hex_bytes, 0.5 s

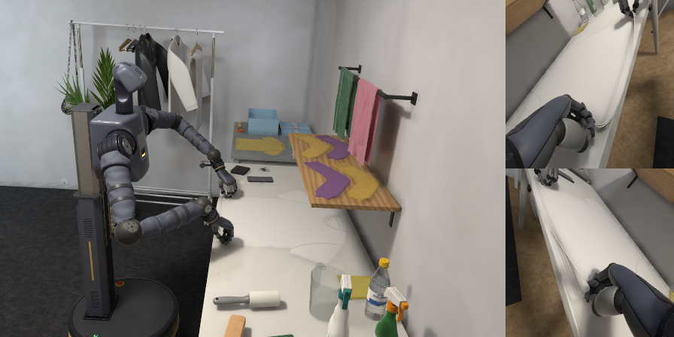R -78 922 1580, 1 100 0, 76 -1 64, 0, tips 16 51 120, 21 59 125, 4 48 121, -12 52 122, -28 53 109. L -87 925 2041, 1 100 -1, -77 1 64, 0, tips 18 -50 116, 20 -59 122, 4 -65 123, -12 -67 122, -28 -69 109. Base. Camera 1042, 2 35 94, 100 -6 0

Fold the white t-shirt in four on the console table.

800800800800800800FFF800800800800800800800800800800800800800800800800800800800800800A9C7E691084680F7448268007A68248007A27FE8017A0800800800800
